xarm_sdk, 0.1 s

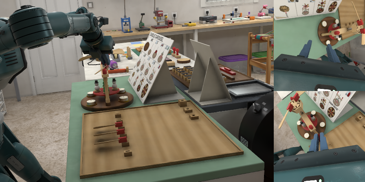R 459 -15 224, 26 60 -75, 92 -40 -1, 7. L 434 381 213, 25 -51 -83, -44 -82 37, 48. Base. Camera 429 -1167 450, 12 95 -29, 99 -14 -8
right.set_servo_cartesian([459.1, -14.8, 224.3, -179.3, -41.0, 66.0])
right.set_gripper_position(52)
left.set_servo_cartesian([433.7, 381.1, 212.6, 155.8, -25.2, -17.6])
left.set_gripper_position(373)
base.move(0.0, 0.0, 0.0)

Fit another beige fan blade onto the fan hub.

right.set_servo_cartesian([456.0, 33.7, 244.3, -179.3, -41.0, 75.5])
right.set_gripper_position(0)
left.set_servo_cartesian([433.5, 381.6, 212.5, 155.7, -25.2, -17.6])
